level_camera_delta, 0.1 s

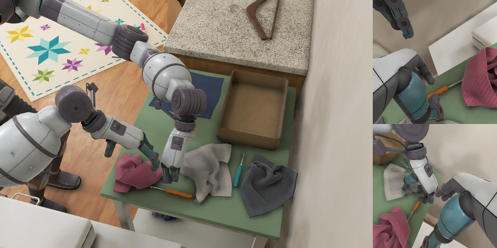R -166 871 619, 0 100 0, 97 0 -23, 119, tips 21 -14 152, 30 130 154, 6 130 155. L -49 1003 651, -1 100 0, 24 0 97, 14, tips 24 -34 133, 26 -82 136, 9 -54 93. Camera 1079, 0 76 65, 100 1 0

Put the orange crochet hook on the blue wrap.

R500500500500500500500 L499521478499506499500t500500500i500500500m500500500
